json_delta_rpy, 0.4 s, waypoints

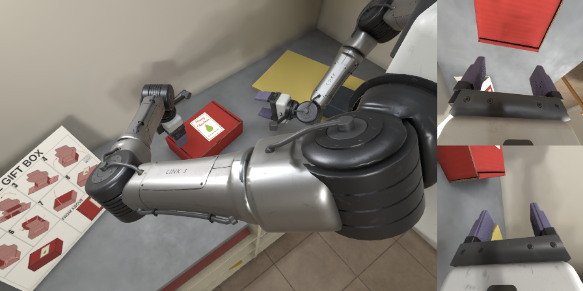R 463 -84 139, 92 32 -22, 21 8 97, 70. L 550 238 176, 0 0 -100, -100 -8 0, 85. Base. Camera 20 410 880, 46 -30 -83, -64 -76 -8

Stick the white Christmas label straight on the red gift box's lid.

{"right": {"position": {"x": 0.0, "y": 0.1, "z": -0.2}}, "left": {"position": {"x": 1.0, "y": 74.4, "z": 21.8}, "rotation": {"roll": 0.1, "pitch": -0.1, "yaw": -0.1}, "grip": 1.00}, "base": {"forward": 0.1, "left": 0.0, "turn_left": 0.0}}
